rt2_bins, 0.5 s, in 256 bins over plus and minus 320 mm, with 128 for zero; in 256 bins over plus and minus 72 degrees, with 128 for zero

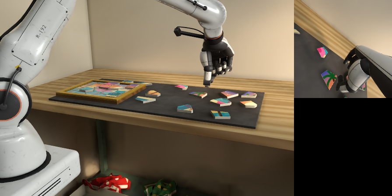R 645 -383 44, -1 0 -100, 100 0 -1, 32, tips 22 29 159, 23 103 161, 9 62 105, -14 57 94, -31 55 84. Camera -385 -569 309, 88 38 -29, 39 -92 -3

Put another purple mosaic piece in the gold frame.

0 132 80 127 129 128 132 195 128 128 128 128 128 128 128 128 128 128 128 128 128 128 128
